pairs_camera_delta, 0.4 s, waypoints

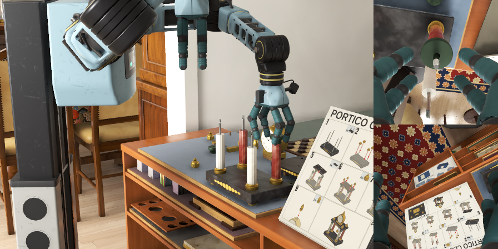R 12 -132 1237, 2 97 25, 1 -25 97, 112, tips 19 -66 131, 19 66 131, -19 66 131, -19 -66 131. L 214 29 1578, 2 97 25, 60 18 -78, 49, tips 18 33 131, 19 -32 131, -19 -31 131, -19 31 131. Base. Camera 603, -2 -97 -25

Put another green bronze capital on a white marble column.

R: position x=+0 y=+0 z=+0 index index_x=+0 index_y=+0 index_z=+0 middle middle_x=+0 middle_y=+0 middle_z=+0 | L: position x=-6 y=-43 z=+6 grip=-1 thumb thumb_x=+0 thumb_y=+0 thumb_z=+0 index index_x=+0 index_y=-1 index_z=+0 middle middle_x=+0 middle_y=-1 middle_z=+0 ring ring_x=+0 ring_y=+1 ring_z=+0 | base forward=+0 left=+0 turn_left=+0.0
